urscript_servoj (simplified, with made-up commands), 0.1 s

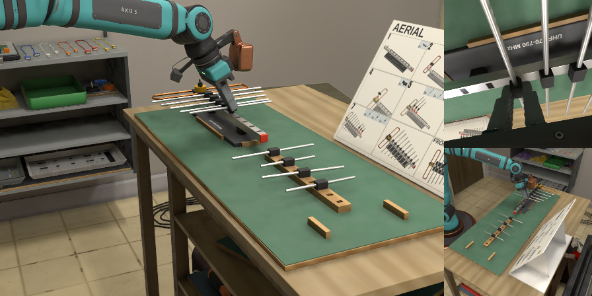R joints -19 5 99 -12 52 26, 767 200 83, 44 -2 -90, 4 100 0, 14. Base. Camera 145 -1099 502, 39 85 -35, 91 -42 -3
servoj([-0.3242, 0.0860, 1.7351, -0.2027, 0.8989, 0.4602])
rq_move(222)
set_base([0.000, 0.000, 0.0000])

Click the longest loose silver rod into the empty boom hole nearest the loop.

servoj([-0.3232, 0.0925, 1.7645, -0.2091, 0.8656, 0.4689])
rq_move(255)
